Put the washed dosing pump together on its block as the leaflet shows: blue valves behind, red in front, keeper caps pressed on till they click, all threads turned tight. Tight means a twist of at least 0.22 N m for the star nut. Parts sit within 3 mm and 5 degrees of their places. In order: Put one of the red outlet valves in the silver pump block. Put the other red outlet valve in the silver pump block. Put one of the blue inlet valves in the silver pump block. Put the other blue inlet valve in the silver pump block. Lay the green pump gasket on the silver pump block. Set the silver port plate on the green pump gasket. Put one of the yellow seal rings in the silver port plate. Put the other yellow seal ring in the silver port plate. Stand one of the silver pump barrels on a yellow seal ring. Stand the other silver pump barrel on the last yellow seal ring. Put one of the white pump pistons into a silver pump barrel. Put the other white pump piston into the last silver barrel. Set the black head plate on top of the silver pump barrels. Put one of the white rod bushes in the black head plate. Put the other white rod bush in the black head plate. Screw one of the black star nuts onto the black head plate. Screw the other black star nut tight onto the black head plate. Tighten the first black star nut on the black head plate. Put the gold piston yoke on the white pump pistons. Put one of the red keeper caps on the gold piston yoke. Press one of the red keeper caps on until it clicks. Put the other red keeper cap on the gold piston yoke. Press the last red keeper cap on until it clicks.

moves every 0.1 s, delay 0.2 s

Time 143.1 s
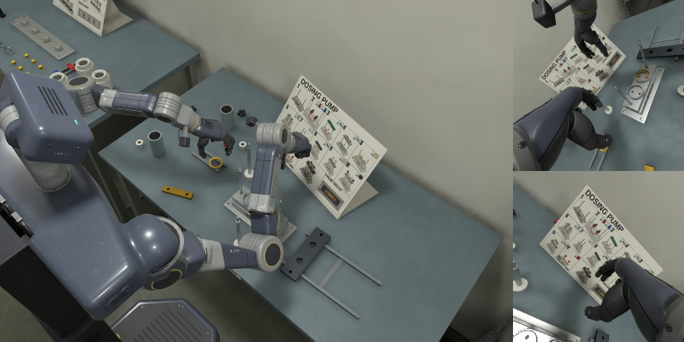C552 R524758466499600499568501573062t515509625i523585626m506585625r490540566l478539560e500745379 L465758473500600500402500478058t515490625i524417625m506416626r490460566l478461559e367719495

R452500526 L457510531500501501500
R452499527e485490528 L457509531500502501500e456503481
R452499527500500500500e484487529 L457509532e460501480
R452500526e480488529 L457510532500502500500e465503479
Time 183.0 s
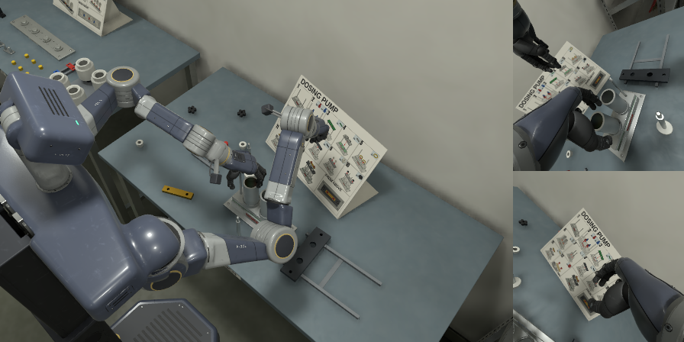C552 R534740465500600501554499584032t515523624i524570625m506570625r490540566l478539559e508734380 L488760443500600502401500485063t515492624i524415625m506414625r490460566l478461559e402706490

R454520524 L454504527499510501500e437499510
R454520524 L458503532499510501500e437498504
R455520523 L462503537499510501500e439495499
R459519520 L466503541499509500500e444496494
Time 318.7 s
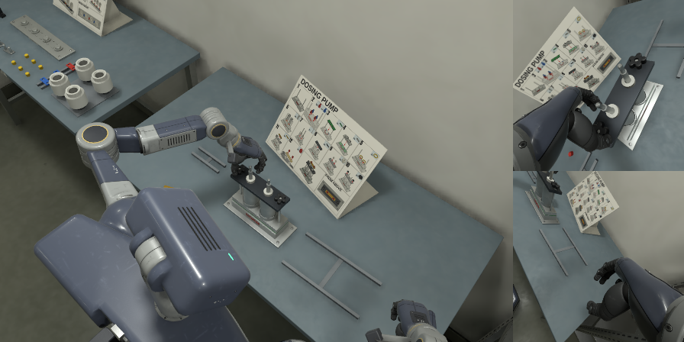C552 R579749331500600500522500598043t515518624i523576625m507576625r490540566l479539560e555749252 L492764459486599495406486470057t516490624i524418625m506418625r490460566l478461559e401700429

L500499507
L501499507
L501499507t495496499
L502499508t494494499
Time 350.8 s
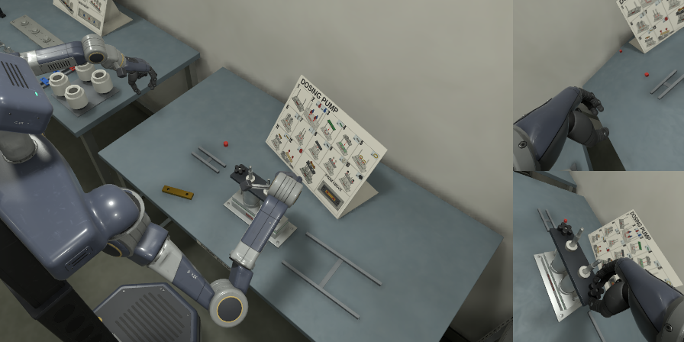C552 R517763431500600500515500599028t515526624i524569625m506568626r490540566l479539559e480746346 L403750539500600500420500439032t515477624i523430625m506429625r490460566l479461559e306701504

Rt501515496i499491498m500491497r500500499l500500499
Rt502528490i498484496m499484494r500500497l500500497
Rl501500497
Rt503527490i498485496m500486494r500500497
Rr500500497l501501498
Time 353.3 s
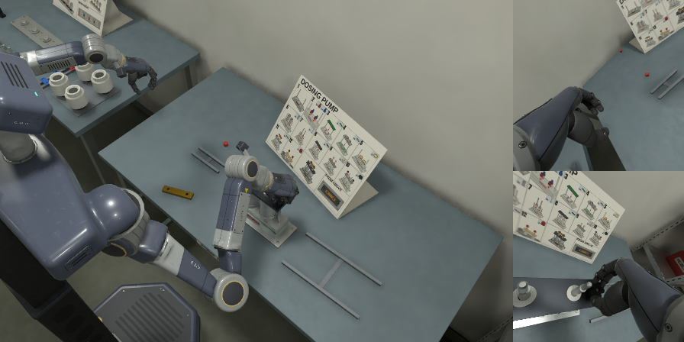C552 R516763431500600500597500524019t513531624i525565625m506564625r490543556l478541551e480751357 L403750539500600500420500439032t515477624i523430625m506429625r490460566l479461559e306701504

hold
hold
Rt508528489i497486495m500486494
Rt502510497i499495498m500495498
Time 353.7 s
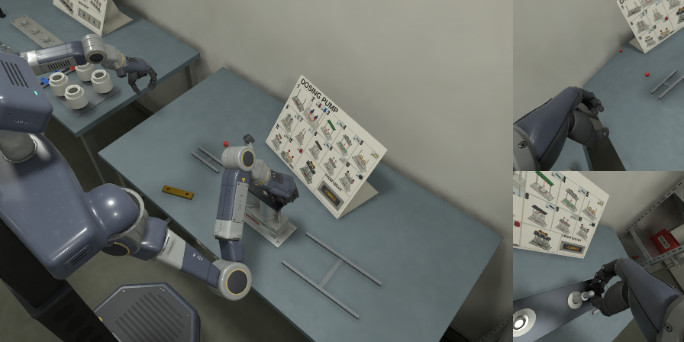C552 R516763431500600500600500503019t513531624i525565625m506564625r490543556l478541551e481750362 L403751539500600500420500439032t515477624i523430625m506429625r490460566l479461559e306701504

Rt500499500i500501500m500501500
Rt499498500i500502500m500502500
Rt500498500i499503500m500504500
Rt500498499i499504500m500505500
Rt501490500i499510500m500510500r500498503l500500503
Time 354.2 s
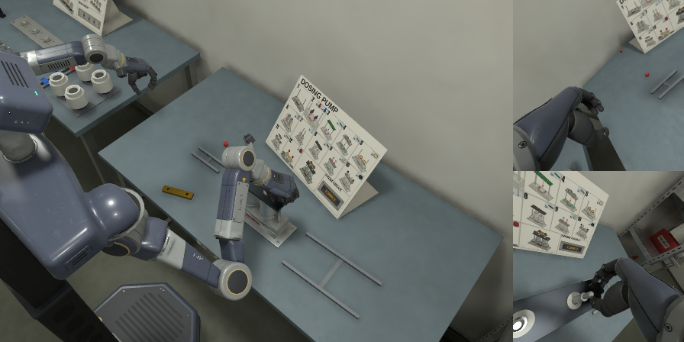C552 R517763431501600499600500503024t513527624i525567625m506565625r490543556l478541551e481750362 L403750539500600500420500439032t515477624i523430625m506429625r490460566l479461559e306701504

Rt502489500i499510500m500507500r500497504l500499503
Rt502493500i499504500r500498507l501498506
Rt501499500i500499500r500500504l500499503
Rr500500503l500500503
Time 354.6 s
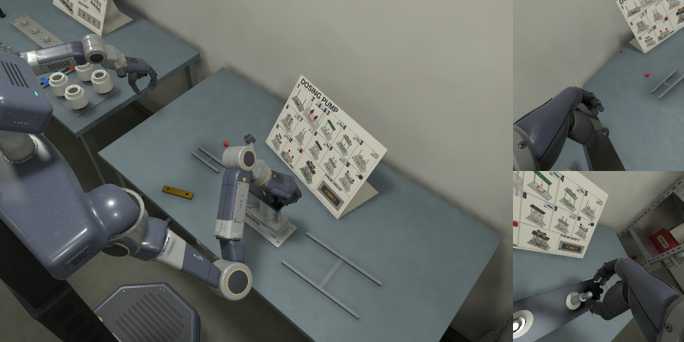C552 R517763431500600499600500503042t514519624i524577625m506574625r490541559l478541553e481750362 L403750539500600500420500439032t515477624i523430625m506429625r490460566l479461559e306701504

Rr500500502l500500502
Rr500500502
Rr500500502
Rr500500502l501500501
hold
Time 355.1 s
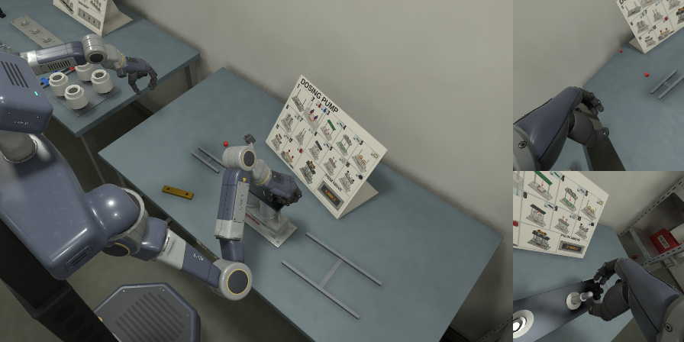C552 R517763431500600499600500503043t515518624i524576625m506575625r490541565l478540558e481750362 L403750539500600500420500439032t515477624i523430625m506429625r490460566l479461559e306701504

hold
Rl500499501
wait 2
R499499499500481500500
R499500499500462500500e492502469
R499499497501455500500
R500499497501454501500
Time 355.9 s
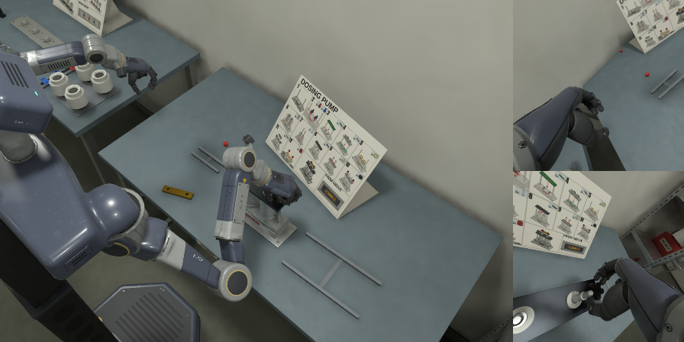C552 R517763431500600499600500506043t515518624i524576625m506575625r490541566l479539560e481750360 L403750539500600500420500439032t515477624i523430625m506429625r490460566l479461559e306701504

R500499499500454501500e496494476
R500499500501455500500
R500499500501455500500
R500499499501457500500
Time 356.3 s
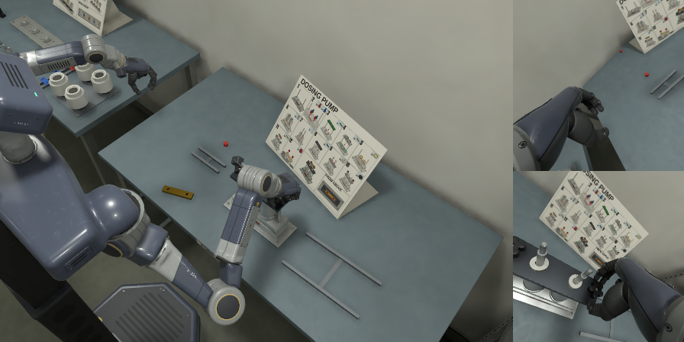C552 R517763431500600499574501567043t515518624i524576625m506575625r490541566l479539560e478749347 L403750538500600500420500439032t515477624i523430625m506429625r490460566l479461559e305701504

R500499499501473500500
hold
hold
hold
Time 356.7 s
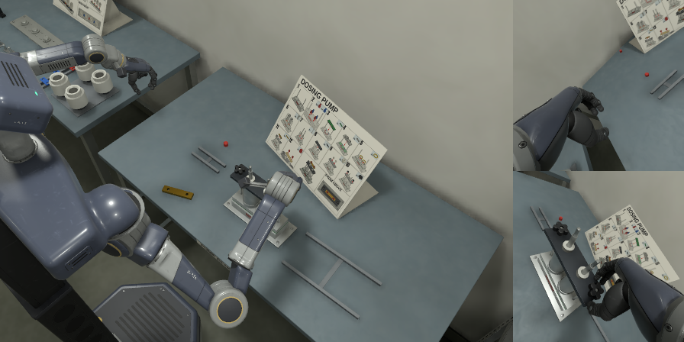C552 R517763431500600499519501598043t515518624i524576625m506575625r490541566l479539560e480745345 L403750539500600500420500439032t515477624i523430625m506429625r490460566l479461559e306701504

Rt500504500i500495500m501496500
hold
Rt500504500i500495500m500496500
Rt500504500i500495500m500496500
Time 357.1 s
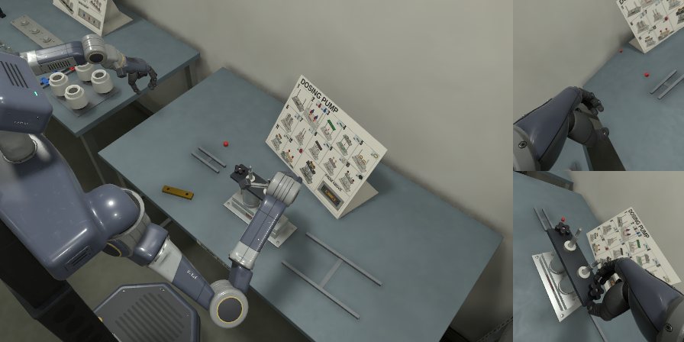C552 R517763431500600500518500598041t515519624i524574625m506574625r490541566l479539560e480745345 L403750539500600500420500439032t515477624i523430625m506429625r490460566l479461559e306701504

Ri500495500m500496500
Rt500503500i500495500m500496500
Rt500503500i499500500m500496500
R499499498t500503500m500501500
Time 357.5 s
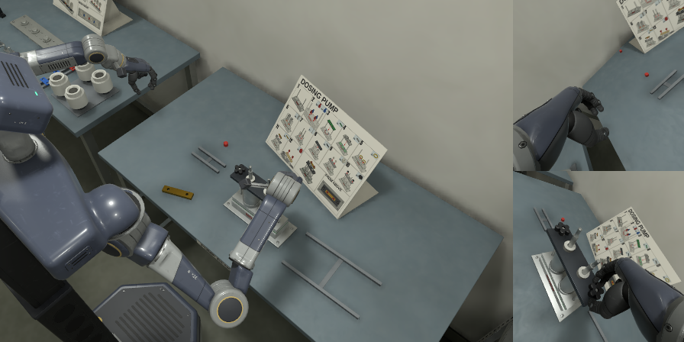C552 R517763431500600500518500598030t515524624i524568625m506569625r490541566l479539560e480745345 L403750539500600500420500439032t515477624i523430625m506429625r490460566l479461559e306701504

Rt500503500
Rt500504500
Rt500504500
Rt499500500i500498500
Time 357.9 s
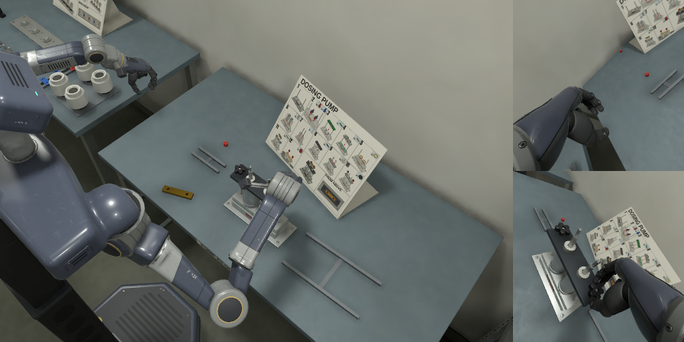C552 R517763431500600500518500598027t515527624i524569626m506569625r490541566l479539560e480745345 L403750539500600500420500439032t515477624i523430625m506429625r490460566l479461559e306701504

Rt501514496i499491498m500492498r500500498l500501498
Rt503528489i498483495m499485494r500500497l501500497
Rt505537483i497479493m499481492r500500497l501500497
Rr500500497l501501497
Rt505536483i497480493r500500497l501500497
Rr500500497l500500498
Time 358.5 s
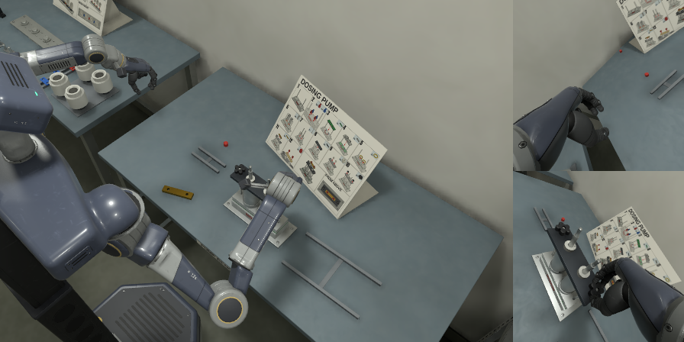C552 R517763431500600500518500598019t515531623i524567625m505564624r490540563l479539557e480745345 L403750539500600500420500439032t515477624i523430625m506429625r490460566l479461559e306701504

Rr500500497l500500498
hold
Rm500485494r500501497l500501498
R499499500500505500500
R499499500500514500500e498502497
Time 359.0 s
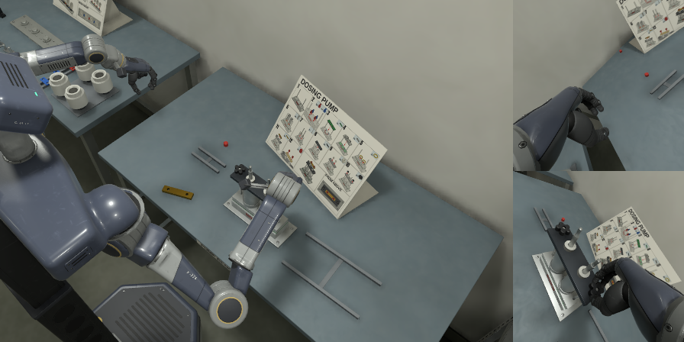C552 R517763431500600500518500598019t515532623i524566625m505564624r490540559l479540554e480745345 L403750538500600500420500439032t515477624i523430625m506429625r490460566l479461559e306701504

R499499500500521500500m500485493r499501499l500501499
R500499499500524500500
R501499499500524499500
R501499499500524499500t510536482m500483492r500501499l500501499
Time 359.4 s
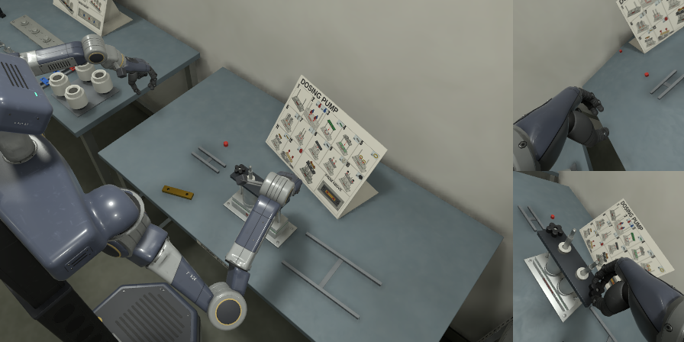C552 R516763431500600500535500594019t512531623i525565625m505565624r490541557l479541552e479746344 L403750538500600500420500439032t515477624i523430625m506429625r490460566l479461559e306701504

R501499499500524500500
R501499499500524500500e502501508
R501499499500525500500t512536482
R501499498500525499500
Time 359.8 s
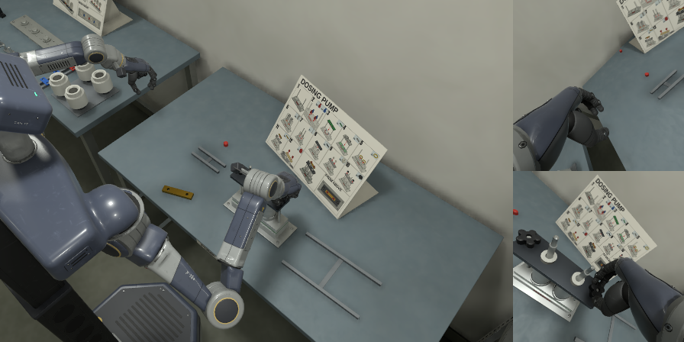C552 R516763431500600500564500577019t510531623i525565625m506565624r490542556l478542551e477749346 L403750539500600500420500439032t515477624i523430625m506429625r490460566l479461559e306701504

R501499498500525499500
R501499498499524500500t513536482r500501500
R501499498499524500500e509496517
R501499498500525500500t514536482
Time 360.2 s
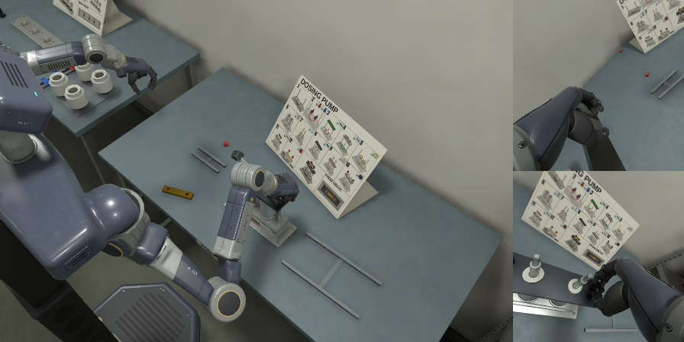C552 R516763431500600500587499550018t510532623i525565625m506565624r490543556l478542551e478750351 L403750539500600500420500439032t515477624i523430625m506429625r490460566l479461559e306701504

R501499497500520500500
R501499497500510500500
Rt515537482i495481493
hold
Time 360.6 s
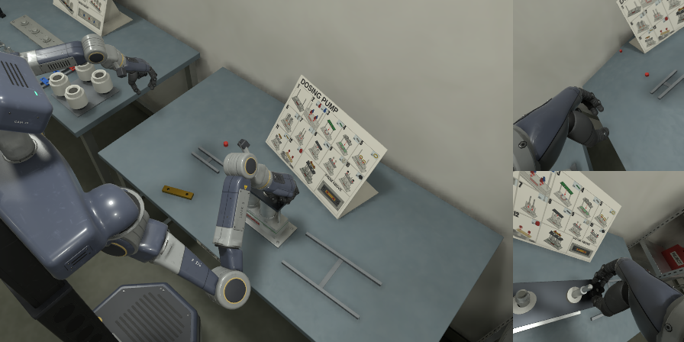C552 R516763431500600500597500522019t511532623i525565625m507565624r490543556l478542551e480750357 L403750539500600500420500439032t515477624i523430625m506429625r490460566l479461559e306701504

hold
Rt508520493i497490497m499491496
Rt499500500i500499500m500499500
Rt499499500i500501500m500501500
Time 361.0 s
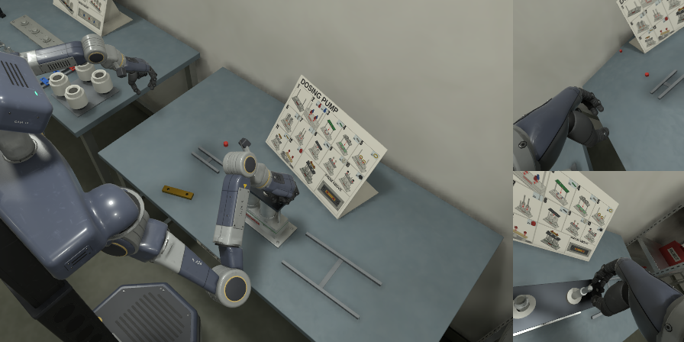C552 R516763431500600500598500518019t512531623i525565625m506565624r490543556l478542551e480750358 L403750539500600500420500439032t515477624i523430625m506429625r490460566l479461559e305701504

Rt500498500i500502500m501503500
Rt500498500i500503500m500504500
Rt501491499i499507499m500509500r500499502l500499501
Rt503488500i499510500m500509501r500500504l501497503
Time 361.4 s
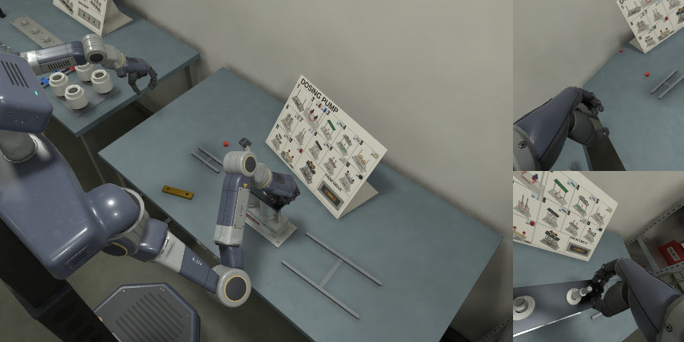C552 R517763431500600500598500517025t511528624i526568626m507567624r490543556l478542551e481750358 L403750539500600500420500439032t515477624i523430625m506429625r490460566l479461559e305701504

Rt503491501i498508500m500504501r500499504l501497505
Rt502497500i499502500r500497504
Rt501501500i499498500r500497504l500500505
Rm500501500r500499504
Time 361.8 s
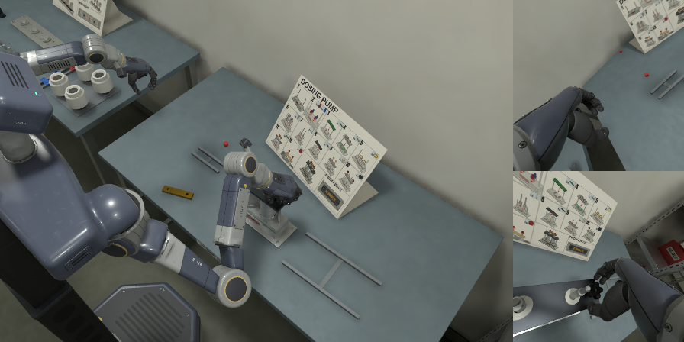C552 R517763431500600500599500517045t514517624i524578625m506575625r490542560l479539555e481750358 L403750539500600500420500439032t515477624i523430625m506429625r490460566l479461559e306701504

Rm500501500r500501503
Rr500500502l501500502
Rr500500502
hold
R500495499
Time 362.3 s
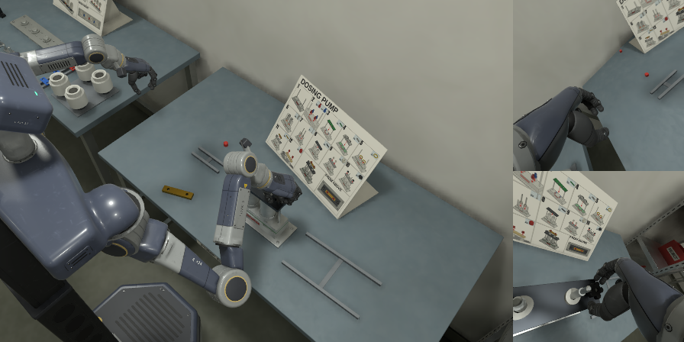C552 R517763431500600500599500517042t514518624i524575625m506576625r490540565l479539559e481750358 L403750539500600500420500439032t515477624i523430625m506429625r490460566l479461559e306701504

R500488499
R499477499500498500500
R499464499500495500500e517479506
R498456499500493500500e520473506
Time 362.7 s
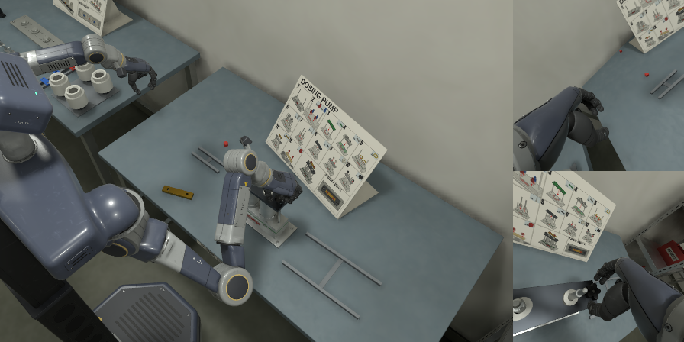C552 R517759431500600500598500517042t514518624i524575625m506576625r490540566l479539560e482749358 L403750539500600500420500439032t515477624i523430625m506429625r490460566l479461559e306701504

R497453499500491500500e520470506
R492458500500489500500e518469500
R485470501500488500500e513472494
R477486501500488500500e507480489
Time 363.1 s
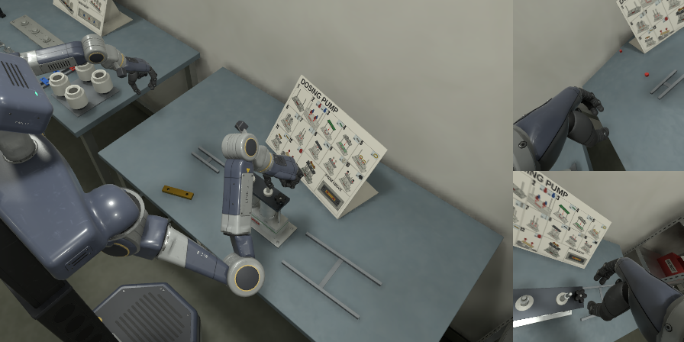C552 R516740431501600500596499529042t514518624i524575625m506576625r490540566l479539560e489738361 L403750539500600500420500439032t515477624i523430625m506429625r490460566l479461559e306701504

R470501502500488501500e503487486
R464514503500489501500e501490483
R459524504501489500500e497497486
R456529504501489500500e494509492
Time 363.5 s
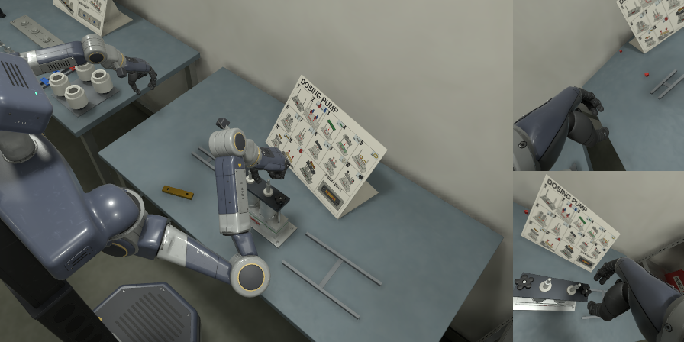C552 R505737432500600500589500546042t514518624i524575625m506576625r490540566l479539560e493729356 L403750539500600500420500439032t515477624i523430625m506429625r490460566l479461559e306701504

R456530504500489501500e492518499
R456530504500489501500e491520503
R456530505500489501500e492519504
R457530508500489500500e494517508
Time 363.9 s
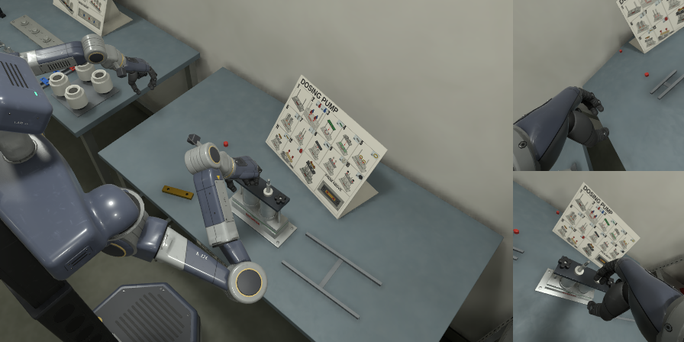C552 R487749434500600500580500560042t514518624i524575625m506576625r490540566l479539560e491731352 L403750539500600500420500439032t515477624i523430625m506429625r490460566l479461559e306701504

R459531511500489500500e494516512
R460531514500489500500e494515516
R461530519501489501500e495514520
R464530522501489501500e495512524
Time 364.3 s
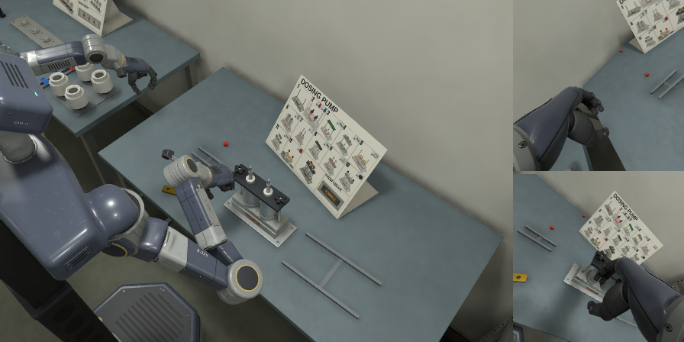C552 R468763439500600500569500572042t514518624i524575625m506576625r490540566l479539560e488739356 L403750539500600500420500439032t515477624i523430625m506429625r490460566l479461559e306701504

R466531525500489500500e491517526
R467530527500489500500e488518528
R467530527501489500500e488515527
R467530527501490500500e490511528
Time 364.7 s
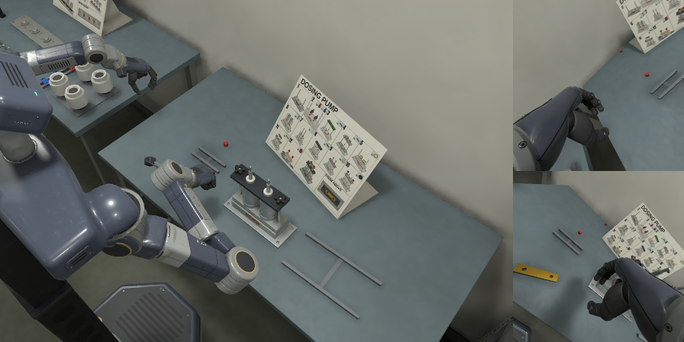C552 R453776450500600500556500583042t514518624i524575625m506576625r490540566l479539560e485746366 L403750539500600500420500439032t515477624i523430625m506429625r490460566l479461559e306701504

R467529527501490500500e490509529
R469528527501490500500e489508527
R472526525501490501500e489507524
R477521520500492501500e490505519
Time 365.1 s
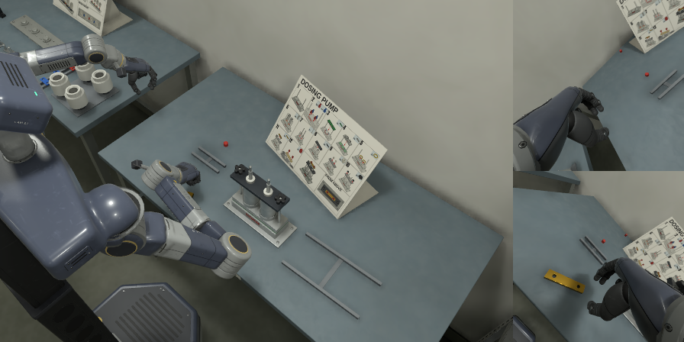C552 R438790462500600500542500591042t514518624i524575625m506576625r490540566l479539560e481751379 L403750539500600500420500439032t515477624i523430625m506429625r490460566l479461559e306701504

R485514513501495500500e493503513
R492507507501497500500
hold
hold
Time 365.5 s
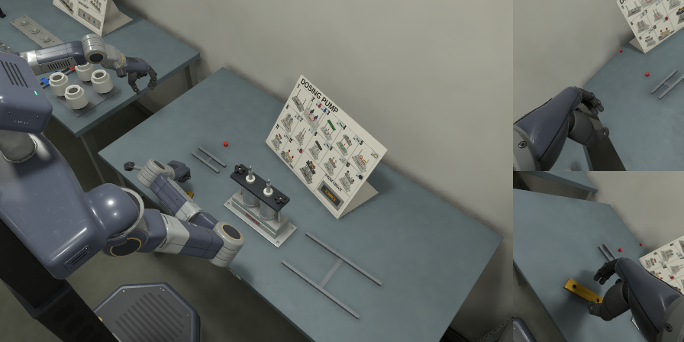C552 R430798470500600500533500594042t514518624i524575625m506576625r490540566l479539560e476753388 L403750539500600500420500439032t515477624i523430625m506429625r490460566l479461559e306701504

hold
hold
hold
hold
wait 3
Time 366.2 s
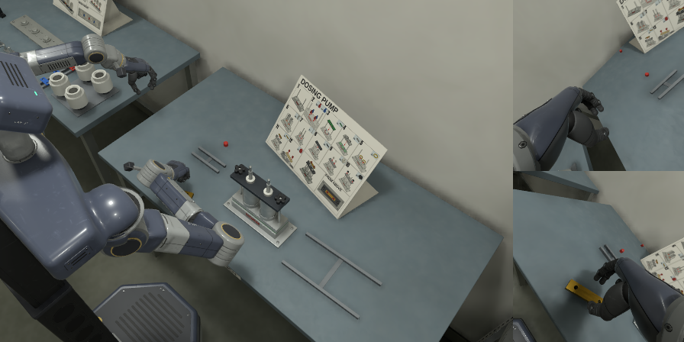C552 R429798470500600500532500595042t514518624i524575625m506576625r490540566l479539560e476753388 L403750539500600500420500439032t515477624i523430625m506429625r490460566l479461559e306701504

R501500498
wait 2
R500499499
hold
R500500499
R501505498
R501510497
R501515497
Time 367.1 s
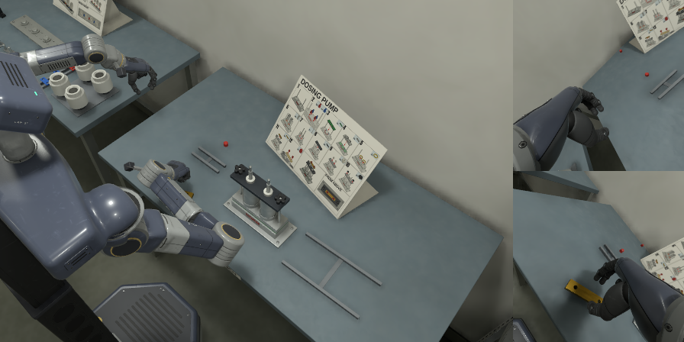C552 R430798470500600500532500595042t514518624i524575625m506576625r490540566l479539560e476753388 L403750539500600500420500439032t515477624i523430625m506429625r490460566l479461559e306701504

R501519498500501500500
R501517499
R501512499
hold
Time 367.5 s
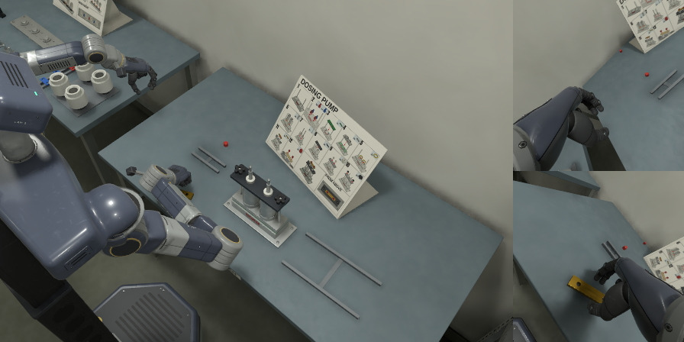C552 R430805470500600500533500595042t514518624i524575625m506576625r490540566l479539560e475755386 L403750539500600500420500439032t515477624i523430625m506429625r490460566l479461559e306701504

R500501498
hold
hold
Rt501503501i500496500m500495500
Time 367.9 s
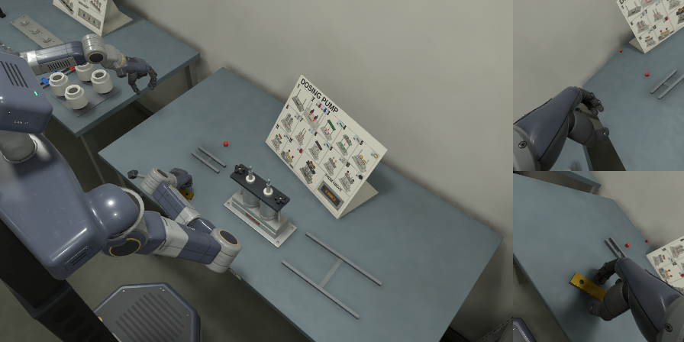C552 R430808470500600500533500594042t514518624i524575625m506576625r490540566l479539560e474756385 L403750539500600500420500439032t515477624i523430625m506429625r490460566l479461559e306701504

Rt501504501i500495500
Rt500504500i500495500m500495500
Rt500505500i500495500m500495500
Rt500505500i500495500m500495500
Rt500504500i500495500m500495500
